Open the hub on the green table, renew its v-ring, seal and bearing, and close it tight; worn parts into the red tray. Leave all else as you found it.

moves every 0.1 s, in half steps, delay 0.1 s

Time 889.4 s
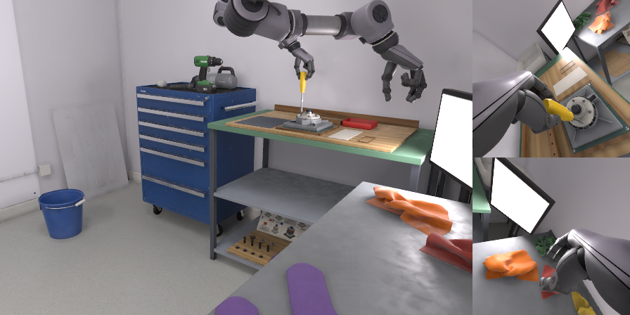C517 R614531503500600500600500498041t515519624i523575626m505575625r489540566l473538559e509480490 L584535713504600508420498560019t515472624i522436625m505438625r488457556l472460550e489464705

L496506500497620501500
L496506498497624503500
L496504498498608504500
L499504497498566504500
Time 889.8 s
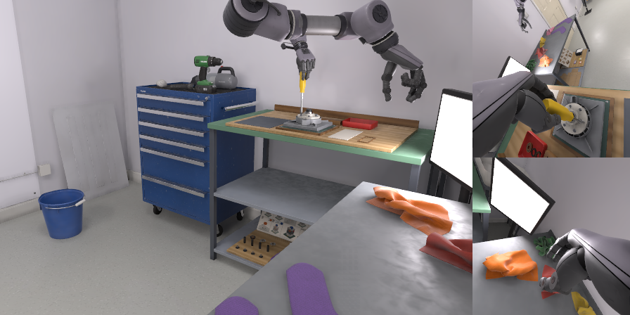C517 R614530502500600500600500498041t515519624i523575626m505575625r489540566l473538559e509480490 L584535714509600502491499600019t515472624i522436625m505438625r488457556l472460550e511470701

hold
hold
hold
L499498497
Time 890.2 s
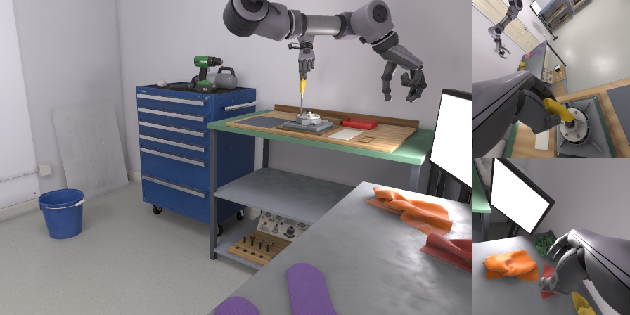C517 R614530502500600500600500498041t515519624i523575626m505575625r489540566l473538559e509480490 L584535713508600499520500598019t515472624i522436625m505438625r488457556l472460550e521471697

L498494499502492501500
L500494500502452501500
L500498500500406500500
L498500499498384499500
